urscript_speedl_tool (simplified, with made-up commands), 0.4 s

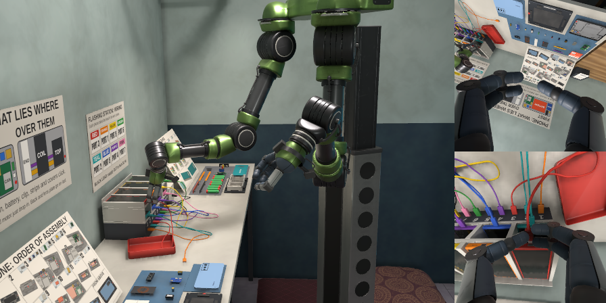R -302 590 1709, -20 97 11, -11 9 -99, 3, tips 0 -10 129, 12 10 130, -12 10 131. L 63 340 1093, -68 68 28, -13 26 -96, 20, tips 0 19 129, 12 -18 130, -12 -18 131. Base. Camera 735, -1 23 97, 100 3 0

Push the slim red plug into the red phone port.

right: speedl(in_tool([-0.018, -0.001, 0.004, 0.00, 0.00, 0.00]), a=5)
right: rq_move(255)
right: set_thumb([0.000, 0.000, 0.000])
right: set_index([0.000, 0.000, 0.000])
right: set_middle([0.000, 0.000, 0.000])
left: speedl(in_tool([0.000, 0.000, 0.000, 0.00, 0.00, 0.00]), a=5)
left: rq_move(214)
left: set_thumb([0.000, 0.000, 0.000])
left: set_index([0.000, 0.000, 0.000])
left: set_middle([0.000, 0.000, 0.000])
set_base([0.000, 0.000, 0.000])
